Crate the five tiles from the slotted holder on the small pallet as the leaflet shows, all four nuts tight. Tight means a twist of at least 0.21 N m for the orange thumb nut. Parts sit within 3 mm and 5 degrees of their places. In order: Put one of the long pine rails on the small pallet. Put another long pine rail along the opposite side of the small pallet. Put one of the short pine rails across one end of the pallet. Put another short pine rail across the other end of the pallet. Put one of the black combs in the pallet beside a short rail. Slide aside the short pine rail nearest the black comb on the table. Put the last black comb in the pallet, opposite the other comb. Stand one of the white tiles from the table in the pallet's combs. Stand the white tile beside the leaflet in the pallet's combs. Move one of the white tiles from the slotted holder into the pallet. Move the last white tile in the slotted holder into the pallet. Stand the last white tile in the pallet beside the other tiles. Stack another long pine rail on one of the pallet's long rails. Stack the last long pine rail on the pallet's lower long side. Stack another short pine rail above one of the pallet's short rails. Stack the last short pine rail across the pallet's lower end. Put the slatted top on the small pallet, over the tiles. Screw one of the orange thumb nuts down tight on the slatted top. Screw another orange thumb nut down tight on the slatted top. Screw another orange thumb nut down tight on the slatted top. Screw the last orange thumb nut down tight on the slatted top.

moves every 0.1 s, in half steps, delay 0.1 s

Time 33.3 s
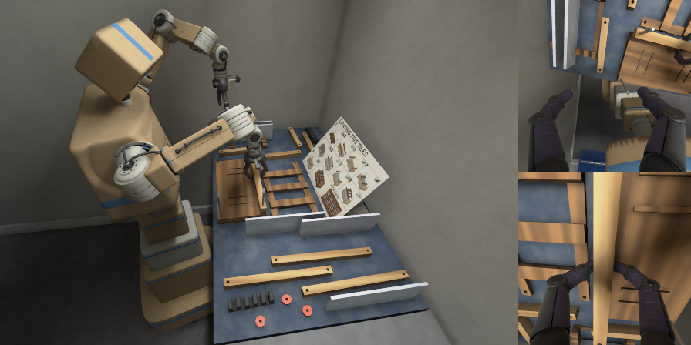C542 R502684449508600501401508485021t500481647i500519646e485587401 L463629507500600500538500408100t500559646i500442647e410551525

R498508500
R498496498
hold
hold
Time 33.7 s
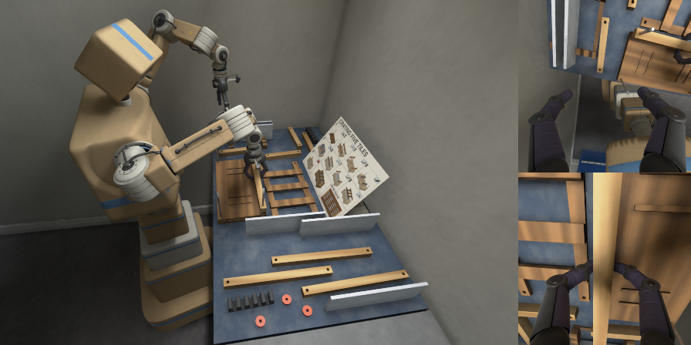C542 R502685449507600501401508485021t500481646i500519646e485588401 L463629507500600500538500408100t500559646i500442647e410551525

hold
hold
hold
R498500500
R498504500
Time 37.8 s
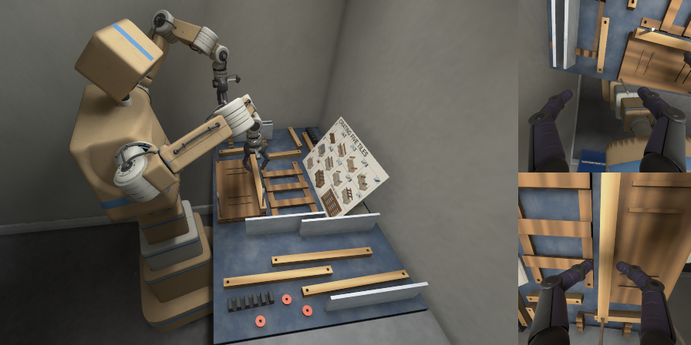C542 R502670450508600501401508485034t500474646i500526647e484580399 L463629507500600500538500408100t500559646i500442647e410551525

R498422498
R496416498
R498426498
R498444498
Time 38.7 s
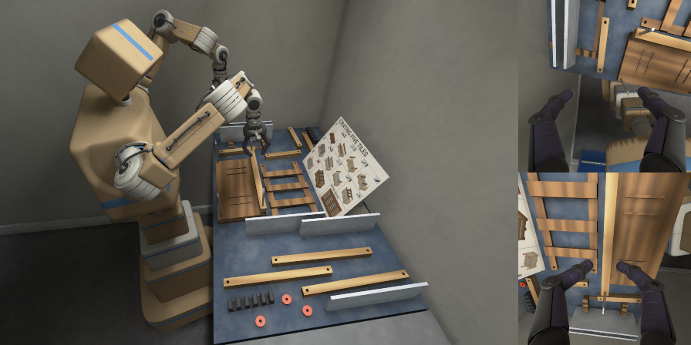C542 R502651450508600501401508485034t500474646i500526647e479569398 L463629507500600500538500408100t500559646i500442647e410552525

B501500508
B503499520
B504498535
B506497549
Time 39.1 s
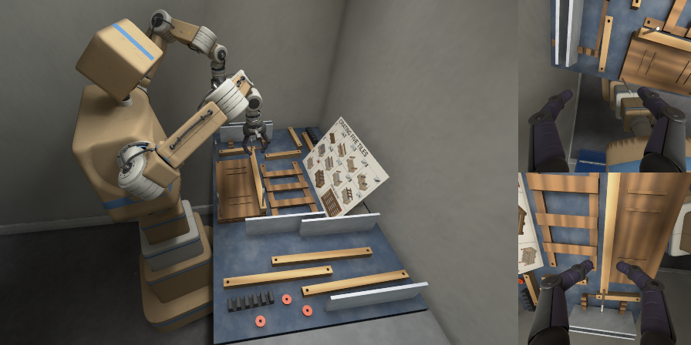C542 R502651456507600502402508480034t500474646i500526647e482569402 L459629510500600500543500410100t500559646i500442647e406552525

B507496560
B509496570
B510496575
B510496576
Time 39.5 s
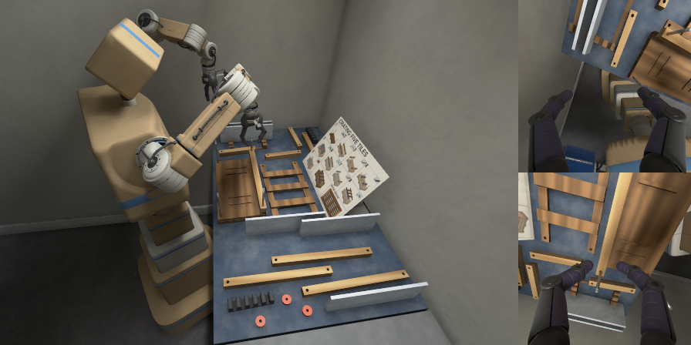C542 R497651475507600503408508462034t500474646i500526647e488569419 L446629521500600500559500419100t500559646i500442647e390552526

B509496576
B509497571
B508497564
B506497552
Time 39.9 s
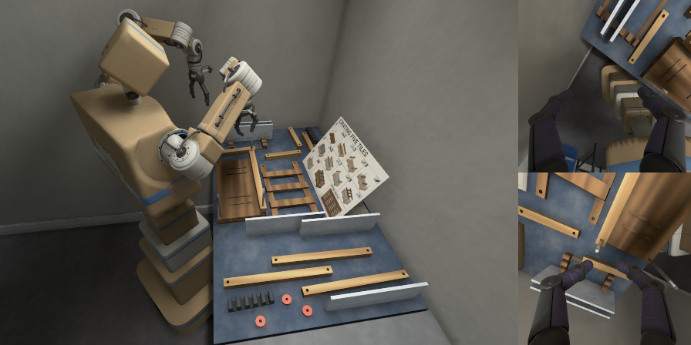C542 R489651495506600504417508444034t500474646i500526647e490569438 L429629530500600500574500433100t500559646i500442647e373551523

B504498539
B503499522
hold
hold
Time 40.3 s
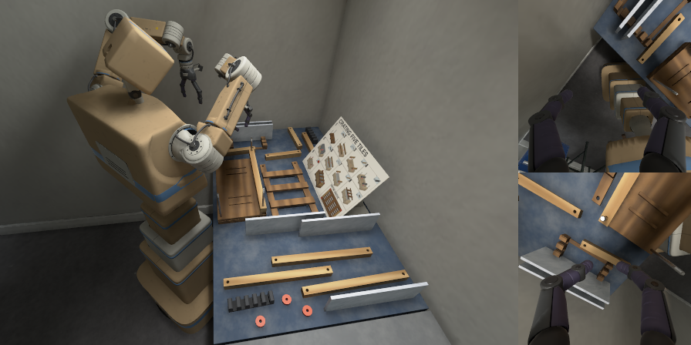C542 R484651502506600505422508438034t500474646i500526647e490569445 L422629532500600500579500439100t500559646i500442647e367551521

hold
hold
hold
R527498476498532504500t500503500i500496500e519498490
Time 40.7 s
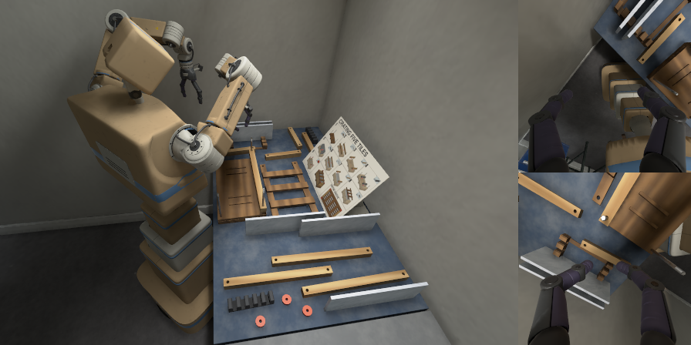C542 R484651502506600505422508438034t500474646i500526647e490569445 L422629532500600500579500439100t500559646i500442647e367551521

R552498455495564509500t500505500i500495500e543496475
R563504446496576512500t500505500i500495500e555496466
R553510452497566510500t500505500i500495500
R531506469497540505500t500505500i500495500
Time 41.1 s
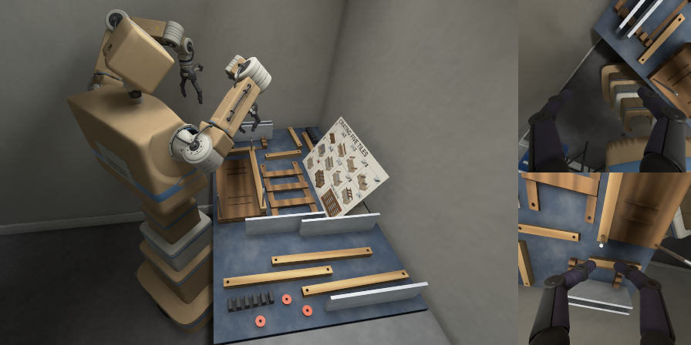C542 R495652493501600501402501479023t500480646i500520647e500569439 L422629532500600500579500439100t500559646i500442647e367552521

R512500486499516502500t500505500i500495500
R499498497t500505500i500495500
Rt500505500i500495500
Rt500505500i500495500
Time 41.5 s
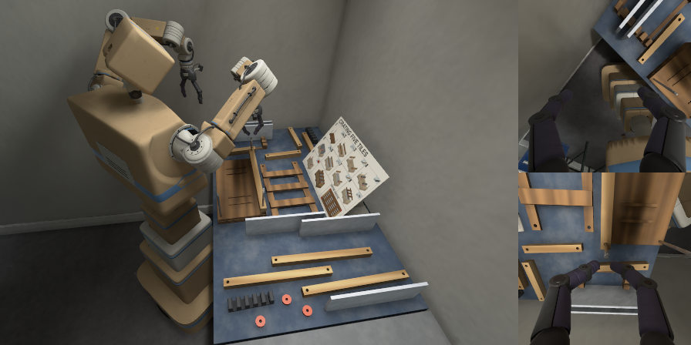C542 R496652492500600500401500486011t500486646i500514647e502569438 L422629532500600500579500439100t500559646i500442647e367551521

Rt500502499i500496498
Rt500505498i500491497
Rt500501499i500497499
Rt500504499i500495498
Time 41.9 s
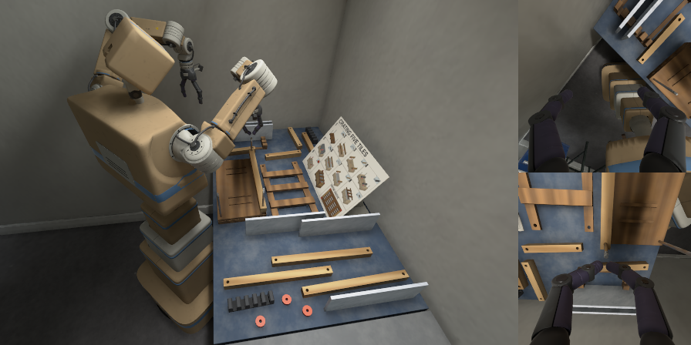C542 R497652492500600500401500486000t500491645i500507645e502569438 L422629532500600500579500439100t500559646i500442647e367551521

Rt500504499i500495498
hold
R496498498t500497501i500504502
Rt500497502
Ri500503502
hold
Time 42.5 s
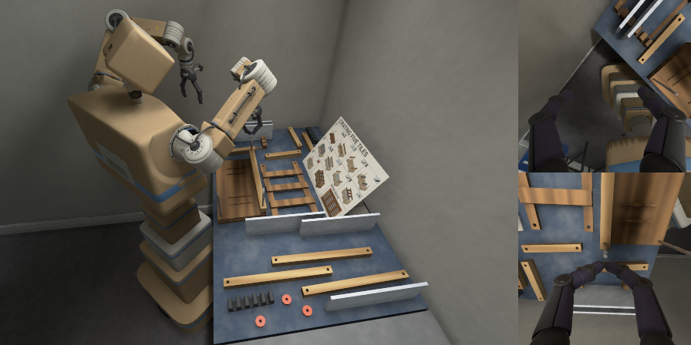C542 R496652492500600500401500485002t500490646i500509646e502569438 L422629532500600500579500439100t500559646i500442647e367551521

hold
R498510499
R496522500
R496534500500498500500
R498538499
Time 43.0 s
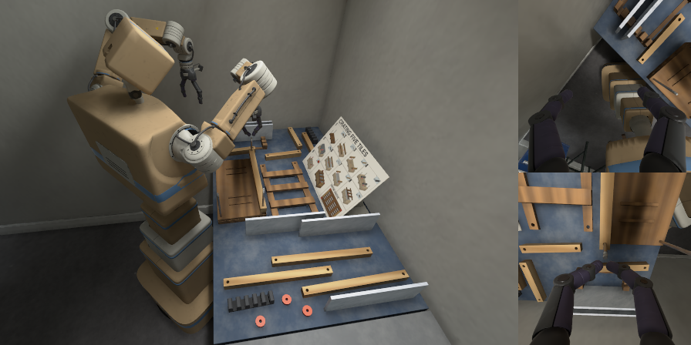C542 R496656492500600500401500485003t500490646i500510647e503572439 L422629532500600500579500439100t500559646i500442647e367551521

R499538497
R499538497
R499538497
R499540497
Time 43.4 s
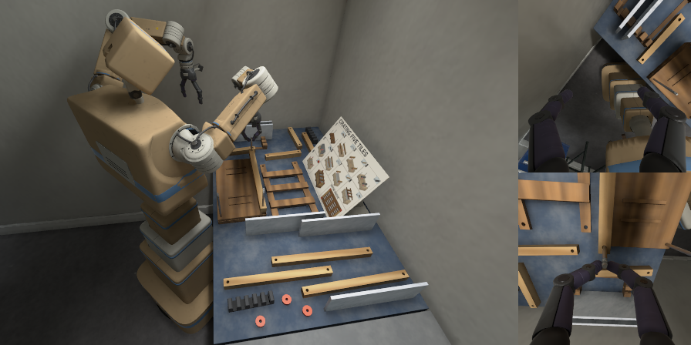C542 R496664493500600500401500484003t500490646i500510647e504577441 L422629532500600500579500439100t500559646i500442647e367551521

R499540497
R499540497
R499536497
R499528497
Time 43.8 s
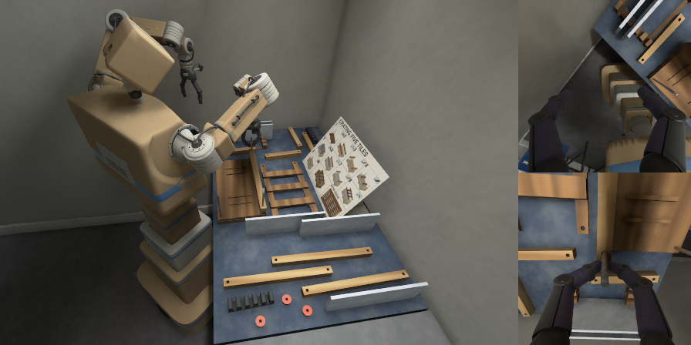C542 R496673493500600500401500485003t500490646i500510647e505582442 L422629532500600500579500439100t500559646i500442647e367551521

R499504497
R499492497i500501501
R499502497
R499512497
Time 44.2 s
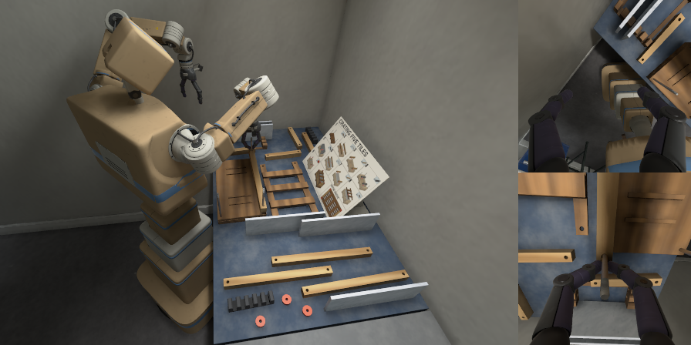C542 R496674493500600500401500485003t500490646i500509646e505583442 L422629532500600500579500439100t500559646i500442647e367552521

R498502495
R498492495
R499500497i500502501
R499510497
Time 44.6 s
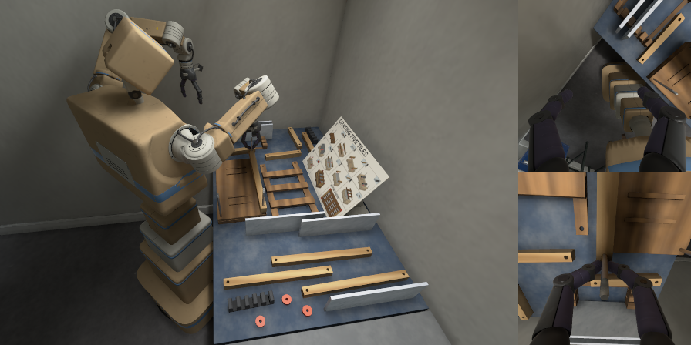C542 R496674493500600500401500485003t500490646i500509647e505583442 L422629532500600500579500439100t500559646i500442647e367552521

R497500496i500501500
R500486496
R499484497
R499486497
